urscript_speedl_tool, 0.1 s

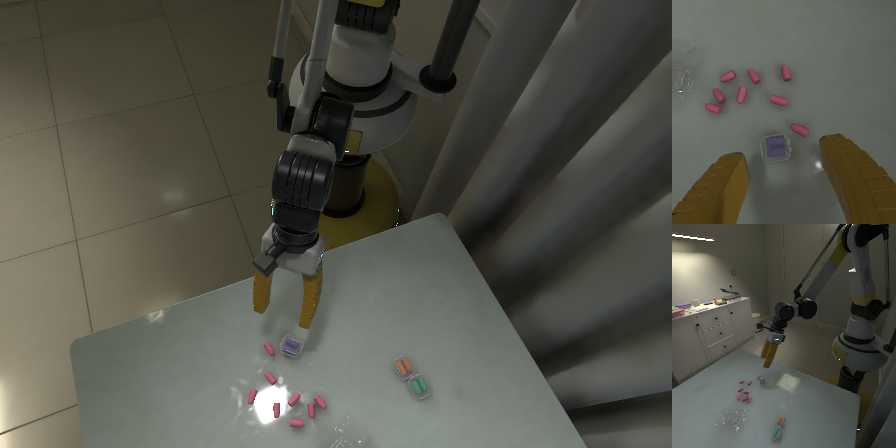R -24 737 238, -9 90 -42, -95 6 32, 60. Camera 852, 8 87 49, 100 -9 0

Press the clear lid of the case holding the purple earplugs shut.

speedl(in_tool([0.001, -0.003, -0.013, -0.02, 0.08, 0.00]), a=5)
rq_move(117)
